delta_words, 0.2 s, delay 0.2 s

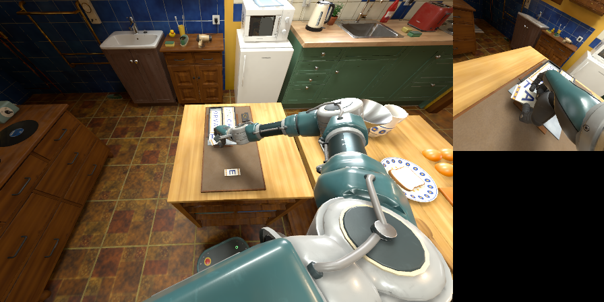R -50 639 497, -31 95 3, -40 -16 90, 18, tips 17 24 107, 17 68 107, 6 45 63, -10 43 56, -22 42 51. Base. Head -22 56. Camera 683, 0 83 56, 100 0 0

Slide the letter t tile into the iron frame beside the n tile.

R left 11 down 10 away 7 tipnear 8 cw 19 tipright 3 close 15t500506497i501492497m500500500r500500500l501500501 B500500500
